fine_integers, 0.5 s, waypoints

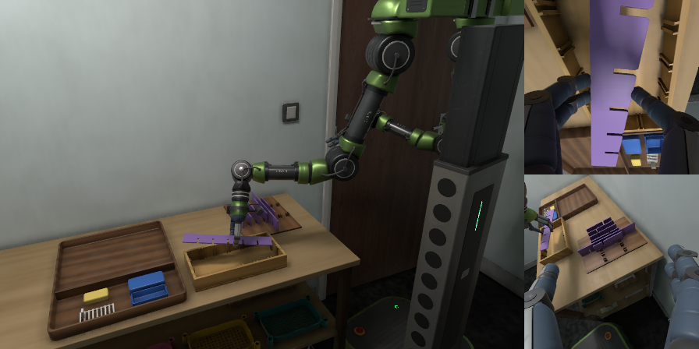R 433 84 1080, 38 79 -48, 83 -52 -19, 126, tips 0 -74 146, 12 73 147, -12 73 147. L 301 674 886, 11 12 -99, -87 49 -4, 45, tips 0 31 145, 12 -31 147, -12 -31 147. Base. Camera -676 1205 1592, 77 -51 -39, -56 -83 -2
43279,8432,107989,-20389,-9888,-10476,12610,0,-7416,14567,1151,7286,14684,-1151,7286,14683,30140,67381,88610,-15180,25721,700,4497,0,3145,14509,1152,-3062,14651,-1151,-3062,14654,0,0,0

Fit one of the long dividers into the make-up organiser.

43606,11415,107682,-20805,-9674,-9564,8751,0,-5173,14572,1152,5013,14689,-1151,5013,14689,31562,65227,90639,-14024,26442,-717,3005,0,1865,14223,1151,-1990,14455,-1152,-2041,14451,-17,13,-4
